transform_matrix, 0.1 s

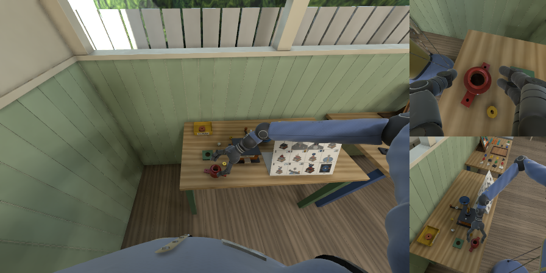R 585 -23 850, -23 63 -74, 94 34 0, 89, tips 0 -56 177, 15 55 178, -15 55 178. Base. Camera 135 2 1613, 67 8 -74, 11 -99 0
matrix: -0.251 0.941 -0.225 0.585 0.697 0.337 0.632 -0.023 0.671 0.002 -0.741 0.850; gripper: 0.089; thumb: 0.000 -0.056 0.177; index: 0.015 0.055 0.178; middle: -0.015 0.055 0.178
base: 0.000 0.000 0.000

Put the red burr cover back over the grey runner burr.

matrix: -0.247 0.943 -0.223 0.583 0.699 0.333 0.633 -0.023 0.671 0.000 -0.741 0.818; gripper: 0.079; thumb: 0.000 -0.051 0.177; index: 0.015 0.050 0.178; middle: -0.015 0.050 0.178
